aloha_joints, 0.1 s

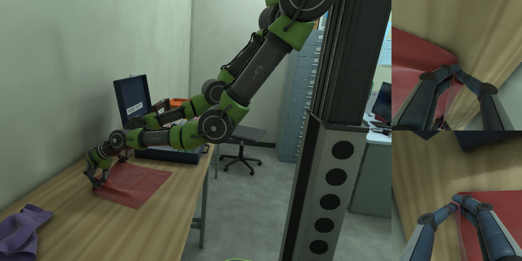R joints -20 34 37 -61 -37 -120, 720 -97 858, 23 -28 -93, -96 7 -26, 0, tips 0 -3 145, 12 0 145, -12 3 147. L joints -9 23 55 -17 -23 -149, 720 125 858, 29 -13 -95, 95 14 27, 0, tips 0 5 145, 12 -2 146, -12 -2 147. Torso joints 744. Base. Camera 224 885 1356, 15 -94 -31, -98 -17 5
[-0.151, 0.406, 0.968, -0.292, -0.406, -2.600, 0.00, 0.000, 0.005, 0.145, 0.012, -0.002, 0.146, -0.012, -0.002, 0.147, -0.356, 0.587, 0.653, -1.058, -0.648, -2.087, 0.00, 0.000, -0.003, 0.145, 0.012, 0.000, 0.145, -0.012, 0.003, 0.147, 0.744, 0.000, 0.000, 0.000]

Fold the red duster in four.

[-0.168, 0.448, 0.879, -0.410, -0.335, -2.476, 0.00, 0.000, -0.024, 0.125, 0.012, 0.021, 0.132, -0.012, 0.023, 0.131, -0.330, 0.618, 0.572, -1.169, -0.577, -1.965, 0.00, 0.000, 0.026, 0.125, 0.012, -0.021, 0.133, -0.012, -0.023, 0.131, 0.744, 0.000, 0.000, 0.000]
